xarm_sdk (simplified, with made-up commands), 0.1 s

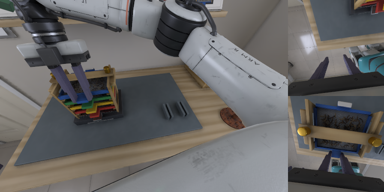R 411 103 201, -24 4 -97, -14 -99 0, 35. L 280 339 171, -23 3 -97, -14 -99 0, 62. Base. Camera 143 -26 452, 61 -22 -76, -33 -94 0
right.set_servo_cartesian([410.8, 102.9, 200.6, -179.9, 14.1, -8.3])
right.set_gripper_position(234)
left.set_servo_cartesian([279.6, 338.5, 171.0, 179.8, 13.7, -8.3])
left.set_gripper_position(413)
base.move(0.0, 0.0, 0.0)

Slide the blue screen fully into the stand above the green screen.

right.set_servo_cartesian([410.8, 102.9, 199.6, -179.9, 14.2, -8.3])
right.set_gripper_position(413)
left.set_servo_cartesian([279.8, 338.9, 170.8, 179.8, 13.6, -8.3])
base.move(-0.2, 0.0, 0.0)
